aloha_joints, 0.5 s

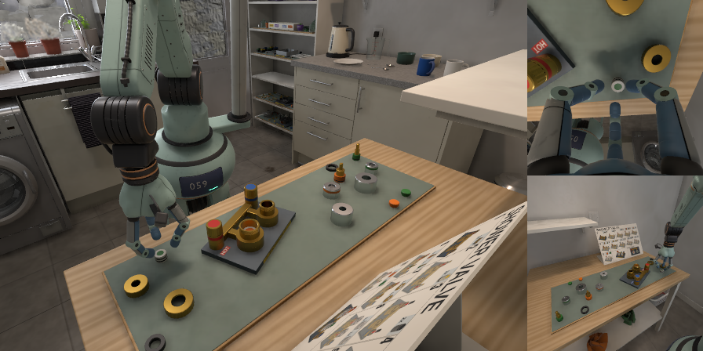R joints 24 23 108 6 41 87, 411 -187 59, 0 1 -100, -42 -91 -1, 37, tips 0 -27 147, 23 13 147, -23 13 147. Torso joints 261. Base. Camera 901 -203 469, -77 39 -51, 46 89 -2
[0.418, 0.399, 1.893, 0.103, 0.717, 1.512, 0.26, 0.000, -0.027, 0.147, 0.023, 0.013, 0.147, -0.023, 0.013, 0.147, 0.261, 0.000, 0.000, 0.000]

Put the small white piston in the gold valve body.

[0.425, 0.427, 1.900, 0.101, 0.680, 1.503, 0.26, 0.000, -0.027, 0.147, 0.023, 0.014, 0.147, -0.023, 0.014, 0.147, 0.261, 0.000, 0.000, 0.000]
